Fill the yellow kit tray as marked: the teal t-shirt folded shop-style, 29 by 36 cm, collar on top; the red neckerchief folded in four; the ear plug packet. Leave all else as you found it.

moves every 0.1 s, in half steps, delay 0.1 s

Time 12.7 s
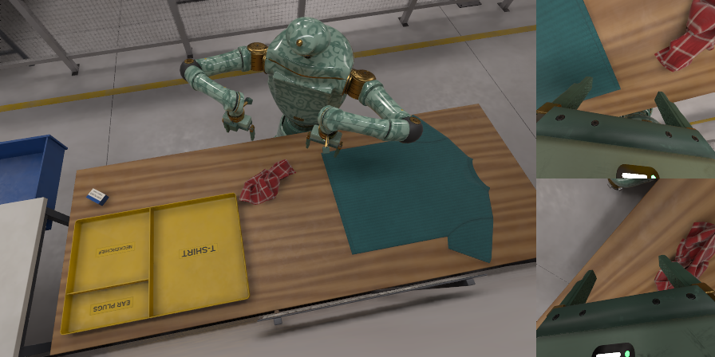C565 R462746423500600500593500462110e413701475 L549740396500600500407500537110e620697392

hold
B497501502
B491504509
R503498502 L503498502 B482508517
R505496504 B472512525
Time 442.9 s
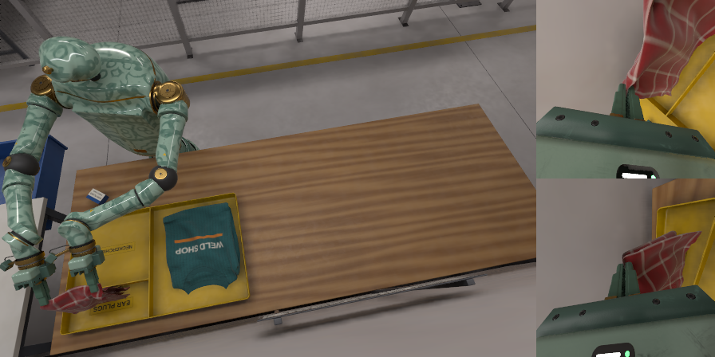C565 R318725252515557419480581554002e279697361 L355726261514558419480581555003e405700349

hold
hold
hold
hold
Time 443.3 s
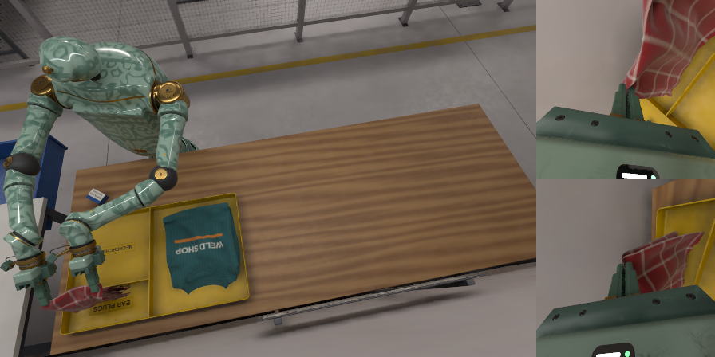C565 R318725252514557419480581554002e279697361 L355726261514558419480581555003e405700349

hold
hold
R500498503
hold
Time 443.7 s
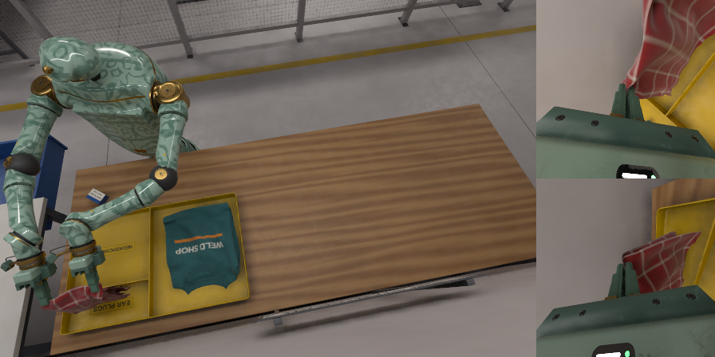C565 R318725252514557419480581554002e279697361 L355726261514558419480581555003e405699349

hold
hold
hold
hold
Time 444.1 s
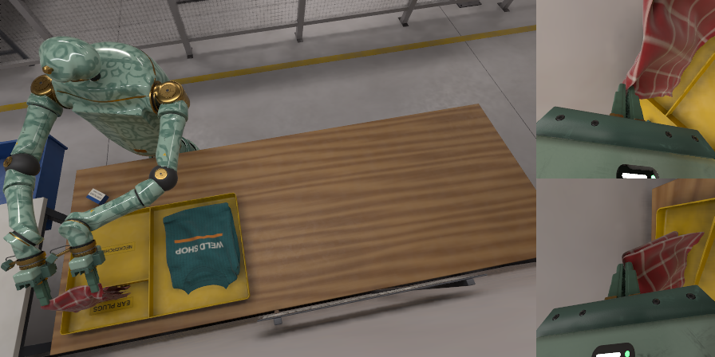C565 R318725252514557419480581554002e279697361 L355726261514558419480581555003e405699349

hold
hold
hold
hold
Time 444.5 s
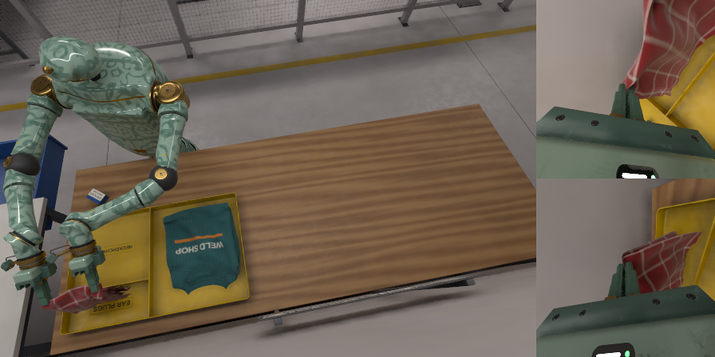C565 R318725252514557419480581554002e279697361 L355726261514558419480581555003e405699349

hold
hold
hold
hold
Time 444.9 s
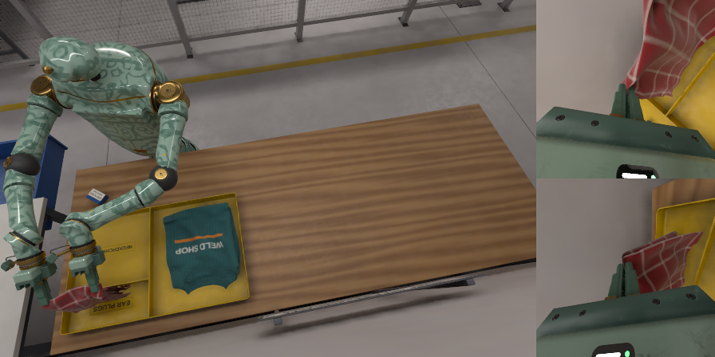C565 R318725252514557419480581554002e279697361 L355726261514558419480581555003e405699349

hold
hold
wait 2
R499506504 L499506504
R500512507 L499514509
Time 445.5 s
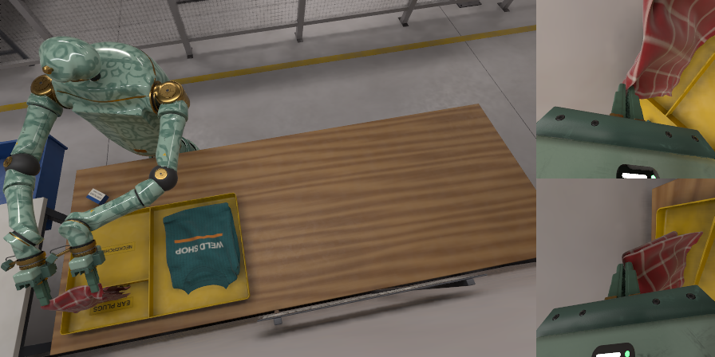C565 R318726252515557419480581554002e278698361 L355727261514558419480581555003e405700349

R497516510 L498516513
R495514516 L498514516e509504501
R495512524501500498500 L497510520
R496508529504502498500 L496506526503500500500
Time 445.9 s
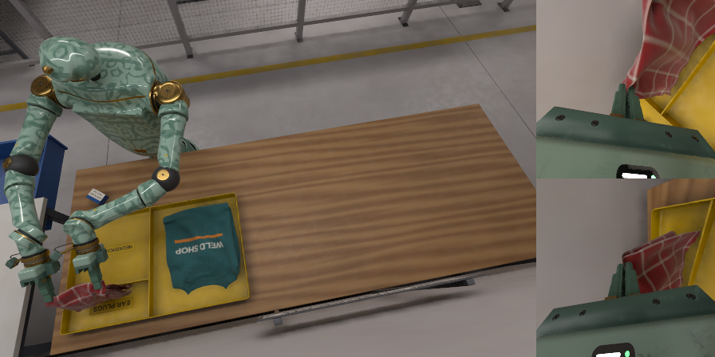C565 R317729255515558420480581555002e273701362 L355730264514557419480582554003e407701349

R495504534e462504507 L495506531504502498500
R493504537504500498500 L495504534502502497500
R492504539504502498500 L494504535504502498500
R493504540504502498500 L495502534504502498500
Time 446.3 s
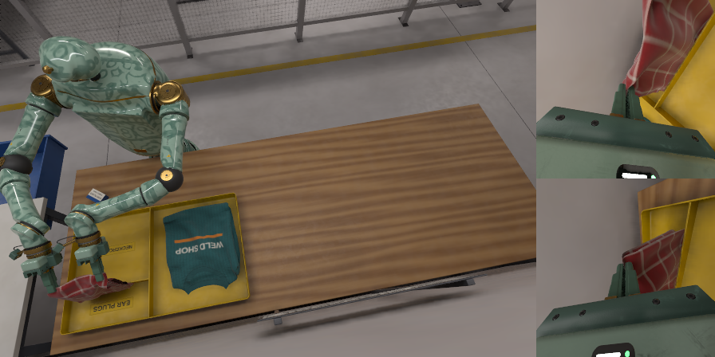C565 R316730263514559421482580557002e265702364 L353732271514559421482580557003e409703350

R493506540504502498500 L495504534504500498500
R493508540506502499500 L495508534504500498500
R492512539506500499500 L494512535504502498500
R493514537506500499500 L494514535506502499500
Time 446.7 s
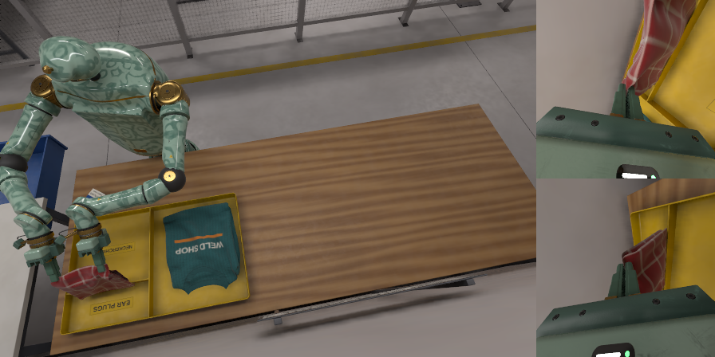C565 R314732272514562423484579560002e258705367 L352734279514562422484579560003e411705350

R495516538506502499500 L494514535506502499500
R495516538506502499500 L495516534504502498500
R495520538506502499500 L495520534504502498500e504506501
R493522537506502499500 L495522534506500499500
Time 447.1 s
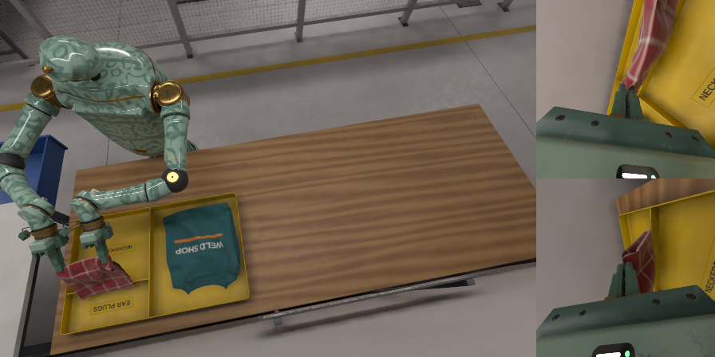C565 R313736280513565425485576563002e253707370 L351738286513564425486577563003e412708351

R494526535507500500500 L495524534507500500500
R492528534507500500500 L494528535507502500500
R494530535507502500500 L495530534507502500500
R495530534507502500500 L494530532507500500500
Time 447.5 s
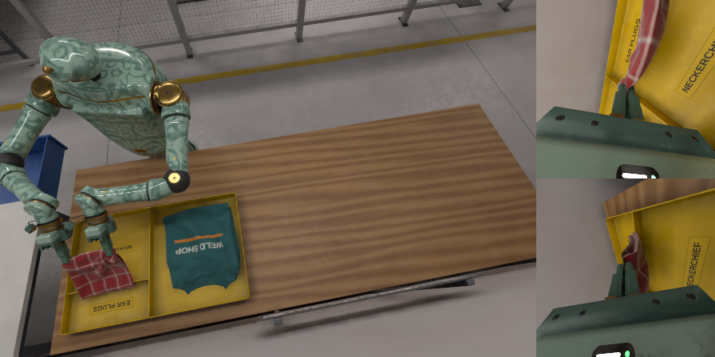C565 R311742288513568428486573567002e249710372 L350744294512568428486573567003e413711352

R495530534507500500500 L494530532506500499500
R494530532507500500500 L494530532506500499500
R494530532507502500500 L495530531507502500500
R494532532507502500500 L495532531507502500500
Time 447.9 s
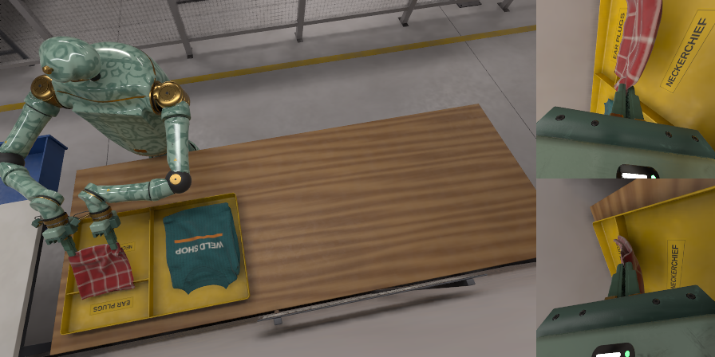C565 R310749295512572432486569571002e246713375 L348751300512572431486570570003e412715353

R495532531507500500500 L495534531507500500500
R496532529506500499500 L493530530507500500500
R497526525504500501500 L496524522506502499500
R498516516504500501500e495498504 L499516514
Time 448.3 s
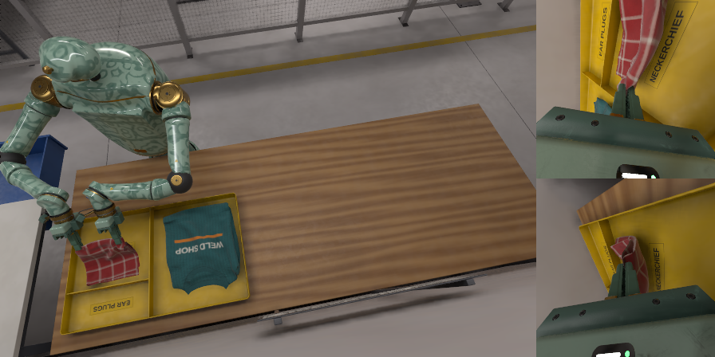C565 R309756301512575435486566574002e243716378 L347757306512575435487566574003e412718354

R499508509 L501508508503500500500
hold
hold
hold
hold
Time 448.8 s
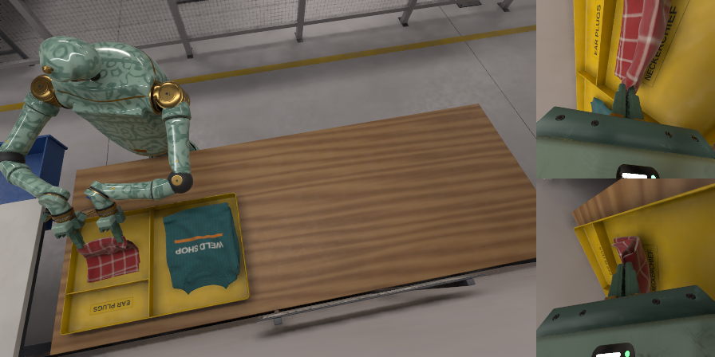C565 R309757302512576436486565574002e243715378 L347759307512576436487565575003e412719355

R500506507 L499508509
R498516516502500501500 L497518518502500501500
R495526524504500501500 L496524522
R496530526504500501500 L497528525504500501500
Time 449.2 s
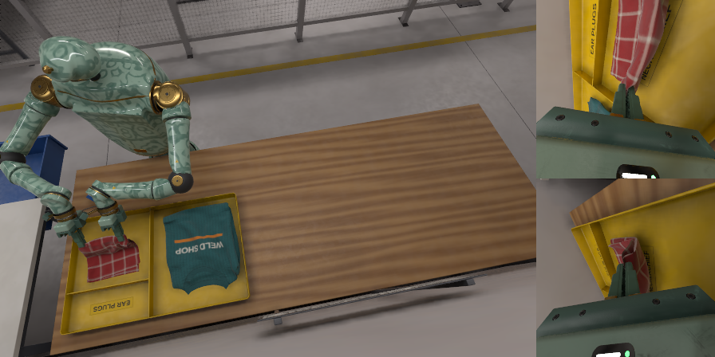C565 R308761305512577437486564575002e242717379 L347762310511576436487565575003e412721355

R496530526504500501500 L494530528
R496528526504500501500 L494528528504500501500
R496528526504500501500 L496528526506500502500
R496528526504500501500 L496528526506500502500
